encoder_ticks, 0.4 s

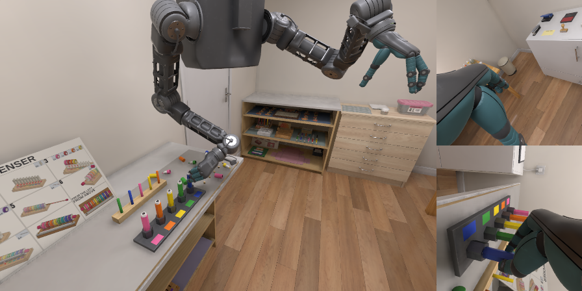R joints -34 1 -28 97 -68 -106 57, 117 -261 95, -58 -61 -54, 72 -69 1, 7, tips 17 31 125, 16 60 126, 7 45 64, -10 42 56. L joints 50 39 -42 118 38 -98 49, 543 168 477, 0 0 -100, -100 0 0, 96, tips 15 12 123, 21 -106 124, 4 -106 125, -13 -107 122. Torso joints 727. Base. Camera 749 -541 570, -75 50 -43, 56 83 -1
1664,2059,1733,3157,1269,842,2701,7,17,31,125,16,60,126,7,45,64,-10,42,56,2616,2494,1572,3385,2478,937,2609,96,15,12,123,21,-106,124,4,-106,125,-13,-107,122,727,0,0,2048

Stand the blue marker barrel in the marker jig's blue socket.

1667,2057,1736,3143,1272,848,2710,0,18,41,122,17,53,123,7,44,63,-10,43,56,2616,2494,1572,3385,2479,937,2609,96,15,12,123,21,-106,124,4,-106,125,-13,-107,122,727,0,0,2048
